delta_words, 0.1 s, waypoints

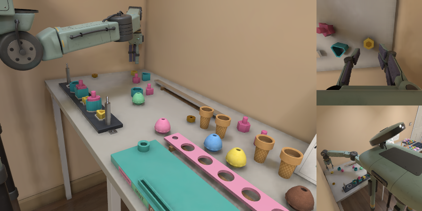R -118 280 1260, 1 100 0, -48 0 88, 51. Base. Camera 370, 2 41 91, 100 -6 0

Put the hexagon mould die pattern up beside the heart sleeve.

R left 1 down 19 near 3 tipaway 0 B500500500
